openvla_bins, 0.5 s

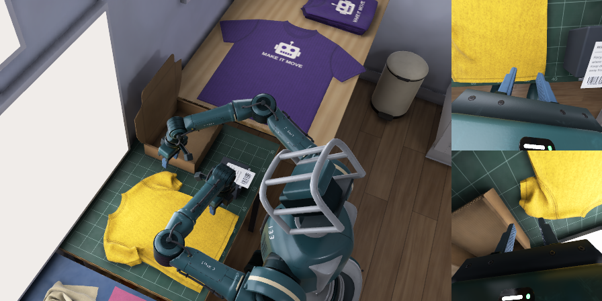R -208 36 1817, -20 55 81, -59 59 -55, 47. L -29 197 1697, -11 57 81, 64 -58 50, 41. Base. Camera 1579, 6 -61 -79

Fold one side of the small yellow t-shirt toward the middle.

129 135 144 139 108 99 102 168 131 161 126 106 86 95 128 128 128
